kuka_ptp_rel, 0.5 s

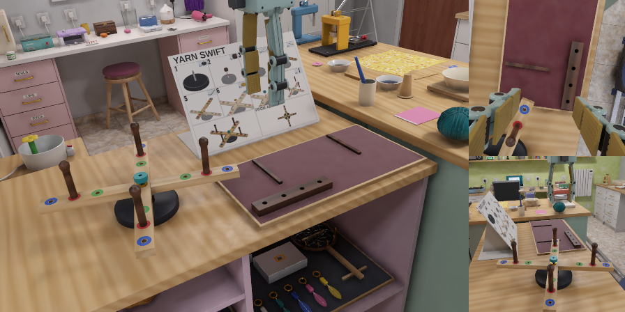R joints -6 30 103 0 47 95, 766 74 263, 0 0 -100, -100 -1 0, 80. Torso joints 147. Camera 69 482 555, 79 -37 -49, -46 -88 -8

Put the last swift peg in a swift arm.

END
